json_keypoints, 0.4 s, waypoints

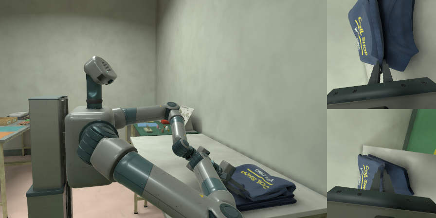R 667 -181 65, 81 2 -58, -58 -2 -81, 9. L 662 41 65, 81 2 -59, -59 -2 -81, 9. Base. Camera 95 -966 520, 26 96 -11, 97 -26 1
{"right": {"points": [569.6, -183.4, 135.0, 675.3, -181.0, 76.4, 658.6, -181.4, 53.2]}, "left": {"points": [565.2, 38.0, 136.1, 653.6, 40.4, 53.8, 670.5, 40.8, 76.8]}, "base": [0.0, 0.0, 0.000]}

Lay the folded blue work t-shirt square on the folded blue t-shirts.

{"right": {"points": [561.5, -184.0, 139.0, 664.3, -181.4, 75.7, 647.5, -181.9, 54.2]}, "left": {"points": [556.5, 37.1, 139.8, 642.7, 39.7, 55.3, 659.2, 40.1, 76.5]}}
